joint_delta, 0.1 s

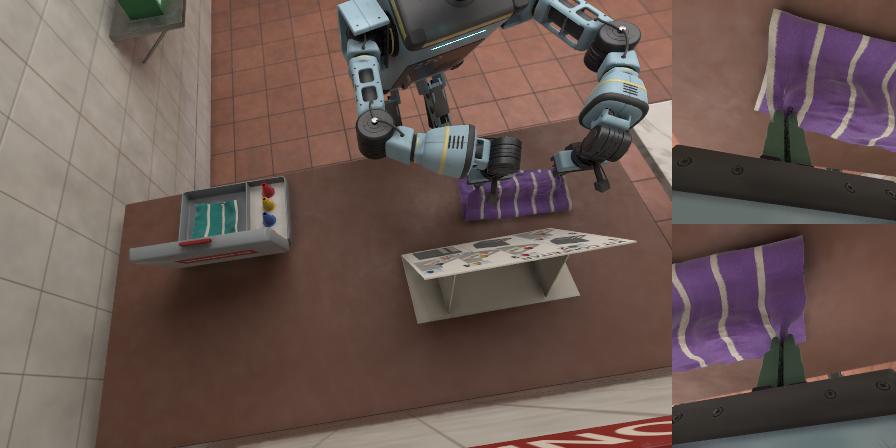R joints 120 22 -88 80 -77 96 -107, 532 -93 884, -25 7 -97, -26 -97 -1, 2. L joints 123 14 -93 58 100 -102 29, 594 125 883, -25 7 -97, -27 -96 0, 3. Torso joints 350. Base. Camera 949 -574 1816, -44 5 -90, 34 93 -11

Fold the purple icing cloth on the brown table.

R499514490565467470553502 L494546502593481541536503
